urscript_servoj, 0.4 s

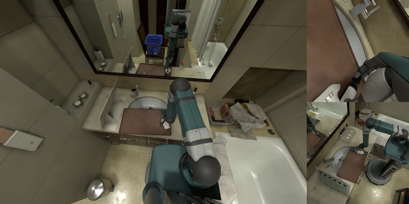R joints -18 70 116 -49 -19, 503 145 827, 19 -15 -97, 84 54 8, 55, tips 14 14 124, 21 76 125, 3 91 126. Torso joints 814. Base. Head 8 55. Camera 10 184 1754, 57 8 -82, 14 -99 0
servoj([-0.3082, 1.2149, 2.0254, -0.8536, -0.3381])
rq_move(110)
set_thumb([0.014, 0.014, 0.124])
set_index([0.021, 0.076, 0.125])
set_middle([0.003, 0.091, 0.126])
set_torso([0.814])
set_base([0.000, 0.000, 0.0000])
set_head([0.1403, 0.9587])

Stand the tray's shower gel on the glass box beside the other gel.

servoj([-0.3082, 1.2607, 2.0161, -0.8673, -0.3287])
rq_move(112)
set_thumb([0.024, -0.004, 0.123])
set_middle([0.005, 0.051, 0.115])
set_torso([0.812])
set_base([0.000, 0.000, -0.0002])
set_head([0.1400, 0.9570])
